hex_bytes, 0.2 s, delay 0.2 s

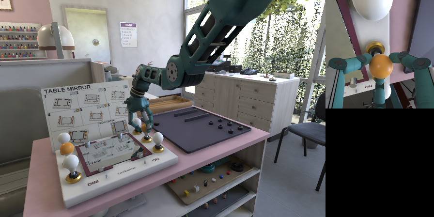R -83 334 762, 25 97 -2, 97 -25 -5, 37, tips 0 -25 152, 24 14 152, -24 14 152. Base. Camera 427, -1 30 95, 100 2 0

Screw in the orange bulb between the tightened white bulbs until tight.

7FD7FF7FA7F984A6E4B708007E57FD81580F7FF7E9813803800800800
